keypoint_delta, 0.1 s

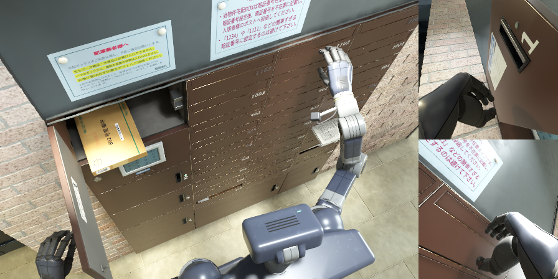R 375 882 795, -19 37 91, -7 -93 36, 50, tips 15 14 124, 21 79 125, 4 79 125, -12 80 121, -28 82 110. L -365 1017 264, 21 24 95, 16 95 -27, 11, tips 15 -34 124, 21 -60 125, 4 -60 125, -12 -61 122, -28 -63 109. Camera 2338, 1 87 50, 100 -2 0

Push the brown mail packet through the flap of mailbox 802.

R506498477500501499500501499t500500500i500500500m500500500r500500500l500500500 L500500499502504499500495501t500500500i500500500m500500500r500500500l500500500
